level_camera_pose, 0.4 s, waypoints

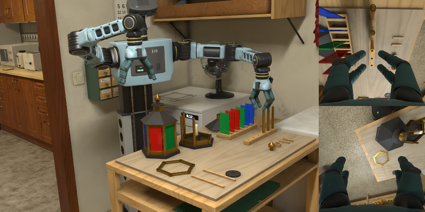R -103 243 1480, 0 100 0, 91 0 42, 112, tips 19 -66 131, 19 66 131, -19 66 131, -19 -66 131. L 463 447 1713, 0 100 0, 70 0 -71, 26, tips 19 21 132, 19 -21 131, -19 -21 132, -19 21 131. Base. Camera 616, -1 24 97, 100 6 0
R474561620500600500591500542112t500500500i500500500m500500500r500500500 L616612678500600500570500429026t500500500i500500500m500500500r500500500 B500500500

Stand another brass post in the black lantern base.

L615620677500600500570500429008t500489500i500509500m500510500r500491500
